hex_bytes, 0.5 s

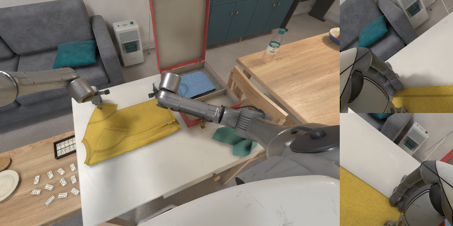R -54 665 586, 0 100 0, -39 0 92, 28, tips 15 28 134, 25 72 135, 6 72 135, -11 73 132. L -365 662 548, 0 100 0, 39 0 -92, 28, tips 15 -29 134, 25 -73 136, 7 -73 136, -11 -73 131. Base. Head -24 53. Camera 682, 0 80 60, 100 0 0

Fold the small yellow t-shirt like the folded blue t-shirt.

8008017F6800800800BC08008008008008008008008008008008008007FE80182F800800800BA8800800800800800800800800800800800800800800800800800
